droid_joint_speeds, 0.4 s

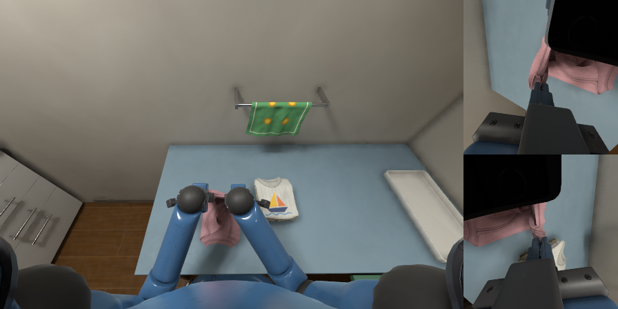R joints -40 -2 128 -18 -104 -58, 414 -22 142, 46 -1 -89, 89 1 46, 7. L joints -25 -9 135 -11 -101 -70, 416 109 142, 46 0 -89, -89 0 -46, 4. Torso joints 681. Base. Head 0 52. Camera 106 0 801, 62 0 -78, 0 -100 0

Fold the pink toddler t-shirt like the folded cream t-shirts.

[-0.23, -0.25, 0.10, -0.08, 0.07, 0.23, 0.93, -0.21, -0.33, 0.13, -0.09, 0.19, 0.21, 0.93, 0.000, 0.000, 0.000, 0.000, 0.00, 0.00]
